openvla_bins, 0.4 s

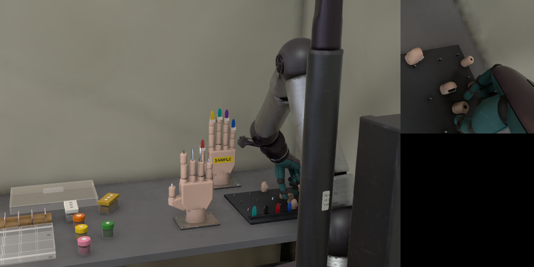R 261 174 1555, 12 98 15, 68 -19 71, 16, tips 15 25 124, 15 69 126, 6 44 74, -10 40 66, -21 39 60. Camera 616, 1 -96 -27

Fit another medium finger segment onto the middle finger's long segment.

128 129 128 128 128 128 42 128 128 128 128 128 128 128 128 128 128 128 128 128 128 128
